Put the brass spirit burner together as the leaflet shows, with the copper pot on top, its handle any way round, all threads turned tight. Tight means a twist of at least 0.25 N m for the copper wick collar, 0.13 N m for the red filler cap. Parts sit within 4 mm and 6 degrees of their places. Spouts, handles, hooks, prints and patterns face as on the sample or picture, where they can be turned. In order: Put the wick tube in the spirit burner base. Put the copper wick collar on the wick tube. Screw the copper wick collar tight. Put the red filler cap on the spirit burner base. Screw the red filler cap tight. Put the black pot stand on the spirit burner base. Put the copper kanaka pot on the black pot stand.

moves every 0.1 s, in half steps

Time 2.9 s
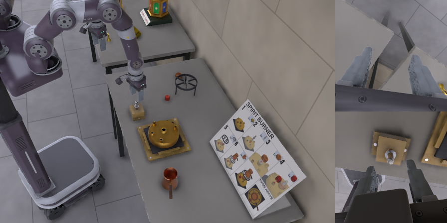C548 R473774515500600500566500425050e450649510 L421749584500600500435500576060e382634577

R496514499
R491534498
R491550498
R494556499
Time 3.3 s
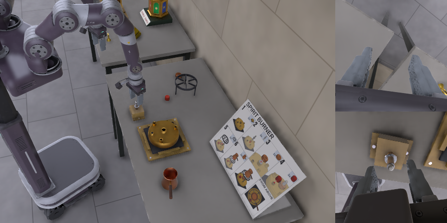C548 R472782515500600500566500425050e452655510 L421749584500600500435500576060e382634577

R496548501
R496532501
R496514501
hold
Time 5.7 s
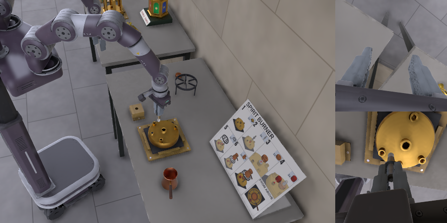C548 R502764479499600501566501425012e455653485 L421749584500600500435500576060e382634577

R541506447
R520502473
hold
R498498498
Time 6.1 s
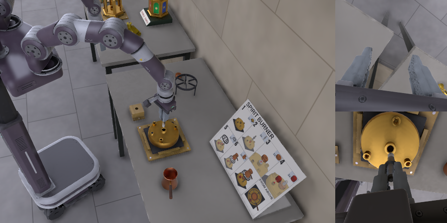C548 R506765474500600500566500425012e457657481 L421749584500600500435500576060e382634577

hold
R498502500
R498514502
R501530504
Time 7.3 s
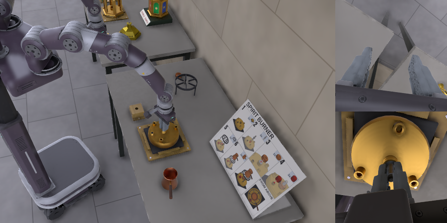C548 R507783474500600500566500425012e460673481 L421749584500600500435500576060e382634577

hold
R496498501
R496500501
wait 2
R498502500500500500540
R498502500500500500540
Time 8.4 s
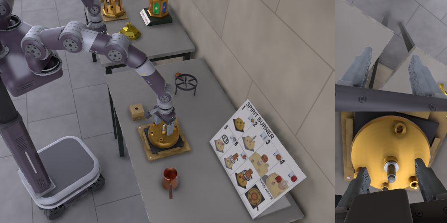C548 R507784474500600500566500425075e460673481 L421749584500600500435500576060e382634577

R498484498 L489504505500496500500
R498460498 L471512517500488500500
R488438511500506500500 L449524530500480500500
R470424529500518500500 L430534543500472498500
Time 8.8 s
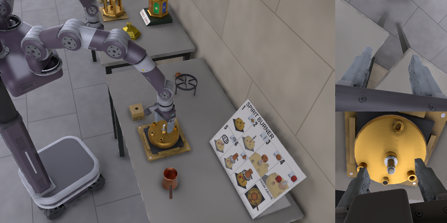C548 R507779474500600500566500425075e459667482 L417751587500600500431500572060e381635580

R448434551500528500500 L417540552500466498500
R432464571500534500500 L416542554500464500500
R424492581500536502500 L415544552500464502500
R423506583500536502500 L415544550502464502500
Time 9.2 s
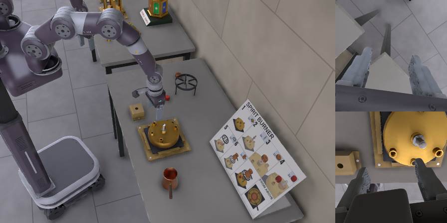C548 R494769488501600499546499411075e455652490 L399761599500600499414500551060e378638590

R423512583502536502500 L417542550502462500500
R423516583502536502500 L417542550500464500500
R431516575502532502500 L424538546500468500500
R444512560500526500500 L439530537502474500500
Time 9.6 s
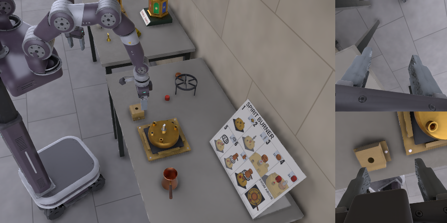C548 R479772505500600500522500403075e451649501 L382770609500600500404500527060e373645603

R462508539500518500500e495500524 L460518523502484500500e477518526
Re501500512 L481508508
L494502499500498500500
R500498500
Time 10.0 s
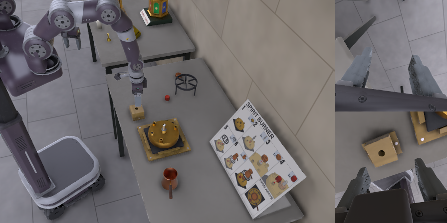C548 R474773510500600500514500401075e451648505 L377773612500600500402500519060e370647607

R498500500 L498500498
hold
B501499498
B504496490
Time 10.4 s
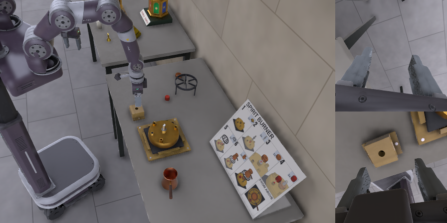C548 R474773509500600500514500401075e451649505 L377773612500600500402500519060e371647607

B507492479
B511487468
B515483459
B519479449
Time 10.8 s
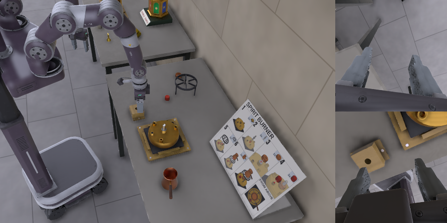C548 R479773497500600500506500400075e456649495 L392773608500600500404500528060e385647603

B521475441
B523472434
B525470427
B527468422
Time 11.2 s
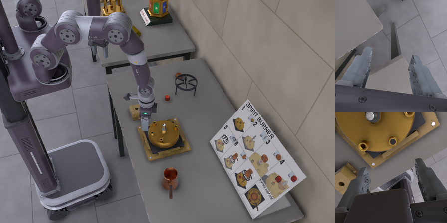C548 R487773473500600500490500401075e464649471 L418773596500600500410500543060e414647590

B528466420
B528465419
B528466419
B527467421
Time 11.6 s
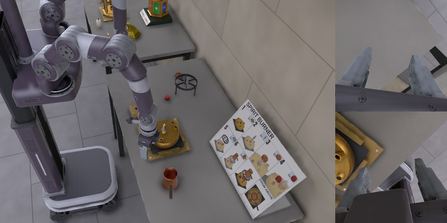C548 R490773436500600500466500406075e467649439 L452773572500600500422500563060e447647567

B526468424
B525470429
B523473435
B520476442
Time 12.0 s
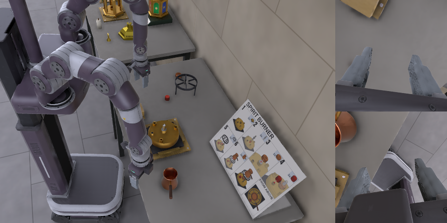C548 R484773398500600500445500417075e463649410 L480773539500600500440500580060e471647540

B517480451
B514484461
B511488471
B507493481
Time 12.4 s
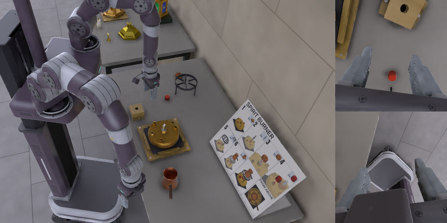C548 R477773380500600500435500424075e458648395 L491773520500600500450500587060e482647522

hold
hold
hold
hold
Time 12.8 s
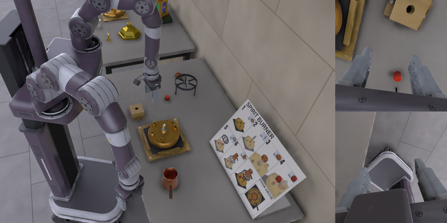C548 R476773378500600500434500425075e458648393 L492773518500600500451500587060e483647520

hold
hold
R498498500500500500511e502500500 L505502521500494500500e496506519
Re504500499 L511508547500488500500e501510541
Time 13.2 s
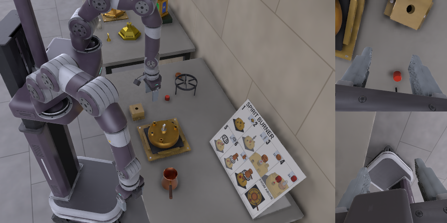C548 R477773378500600500434500425075e458649393 L492773520500600500450500586060e483647522

Re504500499 L518512572500482500500e506516560
L524516589500476500500
L525518599500474500500
L527518599500474500500
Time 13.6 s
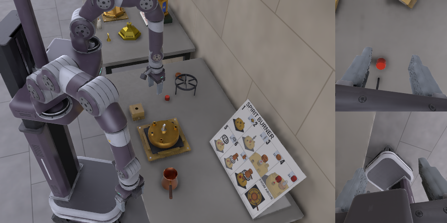C548 R476773378500600500434500425086e458648393 L497777537500600500437500578060e485651536

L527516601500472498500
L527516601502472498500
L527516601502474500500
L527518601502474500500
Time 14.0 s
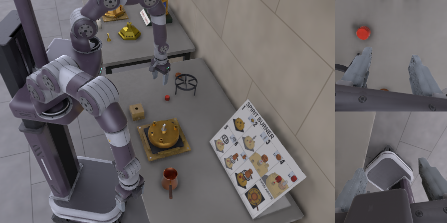C548 R476773378500600500434500425086e458648393 L503780555500600499424500565060e485656552

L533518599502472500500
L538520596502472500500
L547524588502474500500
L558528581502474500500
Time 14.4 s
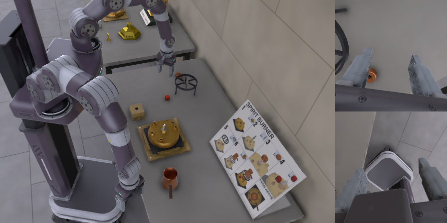C548 R476773378500600500434500425086e458648393 L512785578500600499412500547060e484665564

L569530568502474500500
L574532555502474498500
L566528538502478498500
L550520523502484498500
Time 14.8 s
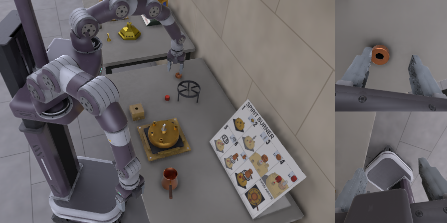C548 R476773378500600500434500425086e458648393 L526792590499600499405500531060e487681568

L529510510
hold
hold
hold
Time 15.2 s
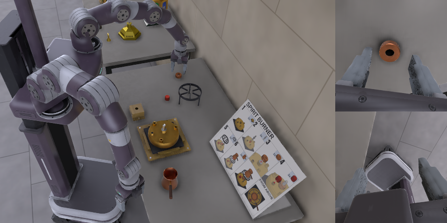C548 R476773378500600500434500425086e458648393 L530793591500600500404500528060e487686568

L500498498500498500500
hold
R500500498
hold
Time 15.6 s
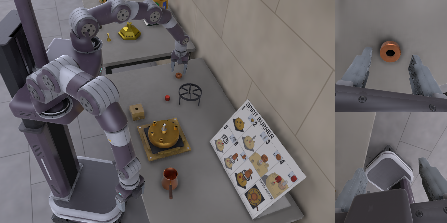C548 R476773378500600500434500425086e458648393 L530793591500600500404500527060e487686568

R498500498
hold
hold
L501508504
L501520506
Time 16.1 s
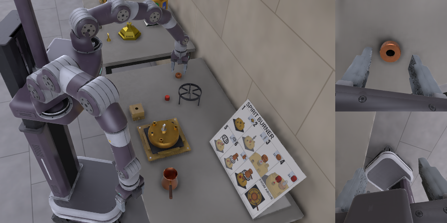C548 R476773378500600500434500425086e458649393 L530794591500600500404500527060e487687568

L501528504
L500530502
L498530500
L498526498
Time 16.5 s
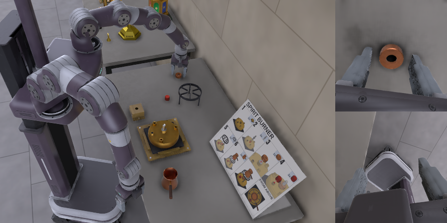C548 R476773378500600500434500425086e458649393 L530800592500600500404500527060e487695568

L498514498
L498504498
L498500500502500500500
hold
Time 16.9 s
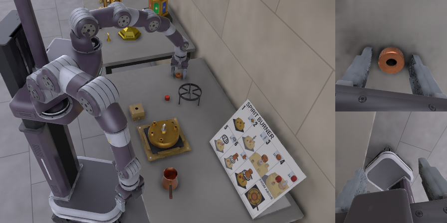C548 R476773378500600500434500425086e458649393 L530802592500600500404500527060e486697568

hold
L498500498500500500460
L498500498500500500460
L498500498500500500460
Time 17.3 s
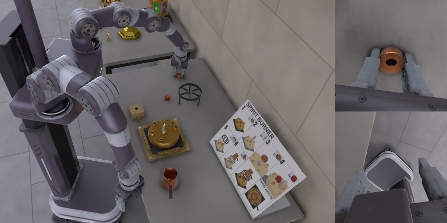C548 R476773378500600500434500425086e458649393 L531802592500600500404500527036e487697568

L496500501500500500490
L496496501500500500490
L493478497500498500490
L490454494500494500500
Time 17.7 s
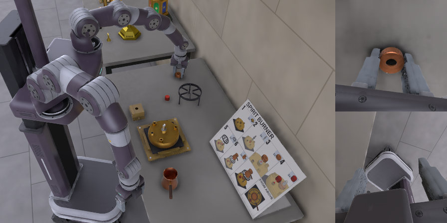C548 R477773378500600500434500425086e458649393 L530800592500600501403500526036e487694568

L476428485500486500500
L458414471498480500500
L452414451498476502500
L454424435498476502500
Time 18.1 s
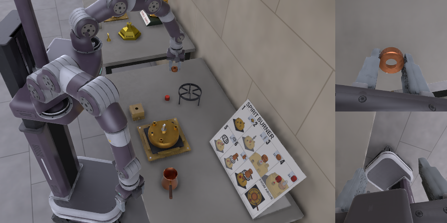C548 R476773378500600500434500425086e458649393 L522784584501600501401501511036e486672566

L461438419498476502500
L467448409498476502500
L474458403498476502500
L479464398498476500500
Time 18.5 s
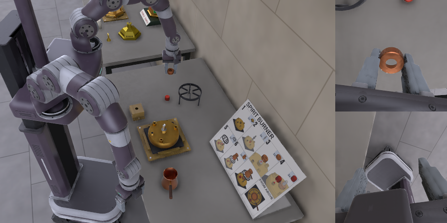C548 R476773378500600500434500425086e458649393 L516774565500600501400500494036e485656556

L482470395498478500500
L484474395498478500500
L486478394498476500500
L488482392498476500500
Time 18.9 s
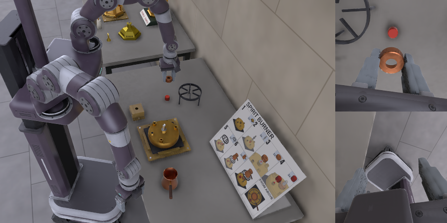C548 R476773378500600500434500425086e458649393 L513769543500600500403500477036e485649541

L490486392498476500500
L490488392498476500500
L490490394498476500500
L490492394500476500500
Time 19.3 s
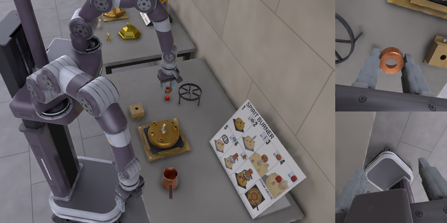C548 R476773378500600500434500425086e458649393 L512767523500600500407500463036e484646525

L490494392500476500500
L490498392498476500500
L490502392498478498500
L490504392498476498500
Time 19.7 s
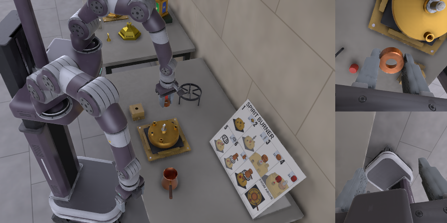C548 R476773378500600500434500425086e458649393 L510767500500600501415501448036e482647509

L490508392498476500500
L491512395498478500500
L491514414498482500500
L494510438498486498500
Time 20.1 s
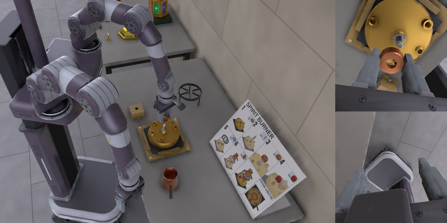C548 R476773378500600500434500425086e458649393 L508770477500600501425500434036e479651496

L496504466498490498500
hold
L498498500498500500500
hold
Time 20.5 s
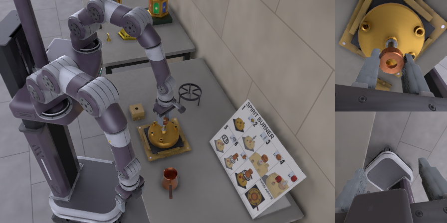C548 R476773378500600500434500425086e458649393 L508770474500600500426500432036e478653493

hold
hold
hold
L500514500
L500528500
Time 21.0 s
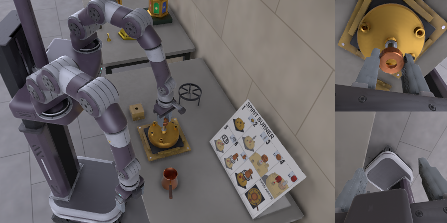C548 R476773378500600500434500425086e458649393 L508772474500600500426500432036e479654493

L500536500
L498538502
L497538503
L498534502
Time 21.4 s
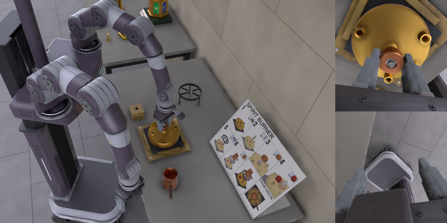C548 R476773378500600500434500425086e458649393 L508781474500600500426500432036e480661492

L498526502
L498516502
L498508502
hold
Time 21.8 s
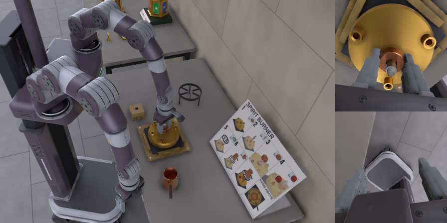C548 R476773378500600500434500425086e458649393 L508784474500600500426500432036e481665491

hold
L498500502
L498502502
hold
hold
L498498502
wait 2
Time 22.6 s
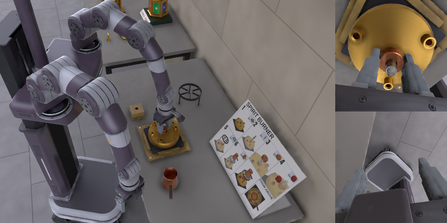C548 R476773378500600500434500425086e458649393 L508784474500600500426500432036e481665491

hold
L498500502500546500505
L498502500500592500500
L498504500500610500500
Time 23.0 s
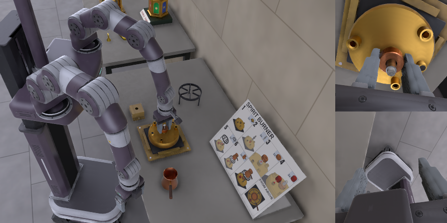C548 R476773378500600500434500425086e458649393 L508784474500600500413500450037e481665491

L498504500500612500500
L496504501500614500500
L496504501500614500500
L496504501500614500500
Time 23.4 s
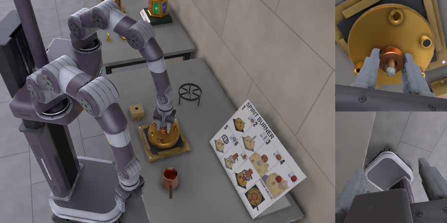C548 R476773378500600500434500425086e458649393 L508784474500600500404500529037e481665491

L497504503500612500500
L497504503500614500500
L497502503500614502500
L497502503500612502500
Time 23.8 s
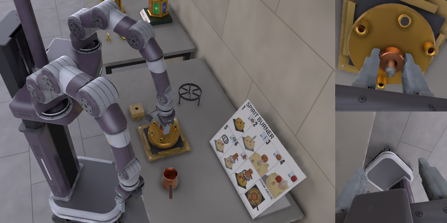C548 R476773378500600500434500425086e458649393 L508784474500600500466500594037e481665491

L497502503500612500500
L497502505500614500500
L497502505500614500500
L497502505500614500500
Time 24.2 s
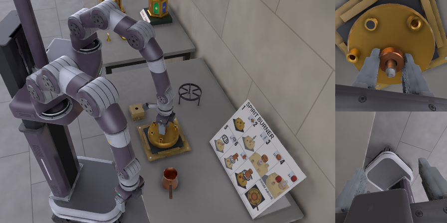C548 R476773378500600500434500425086e458649393 L508784474500600500537500593037e481665491

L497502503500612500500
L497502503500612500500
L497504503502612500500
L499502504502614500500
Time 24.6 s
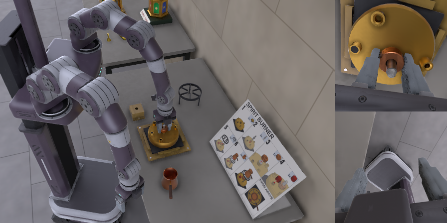C548 R476773378500600500434500425086e458649393 L508784474500600500596500526037e481665491

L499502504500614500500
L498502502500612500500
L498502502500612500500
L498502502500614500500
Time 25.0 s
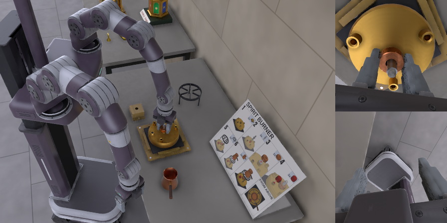C548 R476773378500600500434500425086e458649393 L508784474500600500590500456037e481665491

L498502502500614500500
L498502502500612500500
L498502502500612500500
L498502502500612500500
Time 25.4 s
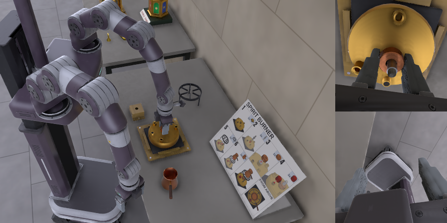C548 R476773378500600500434500425086e458649393 L508784474500600500518500402037e481665491

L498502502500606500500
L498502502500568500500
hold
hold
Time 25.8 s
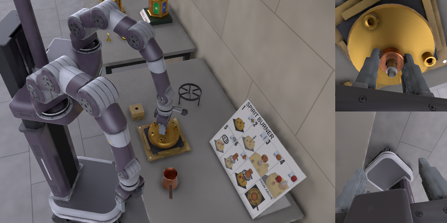C548 R476773378500600500434500425086e458649393 L508784474500600500468500405037e481666491

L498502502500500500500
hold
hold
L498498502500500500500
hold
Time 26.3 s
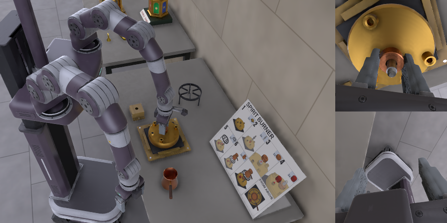C548 R476773378500600500434500425086e458649393 L508784474500600500467500406037e481666491

hold
hold
L498498502500500500510
L498498502500500500508
hold
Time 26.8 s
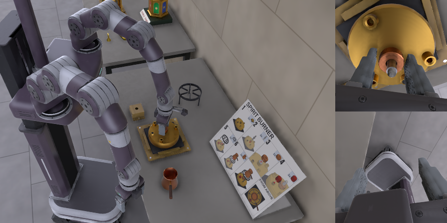C548 R476773378500600500434500425086e458649393 L508784474500600500467500406045e481665491

hold
L498500502500496500500
L498500502500460500500
L498502502500418500500
